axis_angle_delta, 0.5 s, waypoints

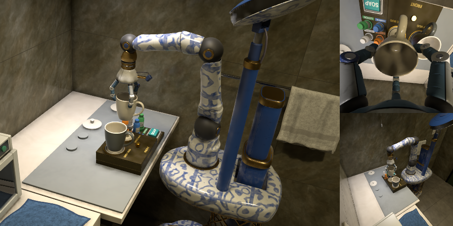R 423 20 1079, -1 1 -100, 35 94 0, 82, tips 0 -51 147, 43 24 146, -42 23 146. Base. Camera -69 1313 1798, 19 -85 -48, -95 -28 11

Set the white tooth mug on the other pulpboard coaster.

position: -0.1 0.0 -6.8; rotation: -0.53 -0.85 -0.05 0.5; gripper: 6.8; thumb: 0.0 1.6 -0.2; index: -2.5 -1.3 -0.7; middle: 2.6 -1.2 -0.6
base: 0.0 0.0 0.0
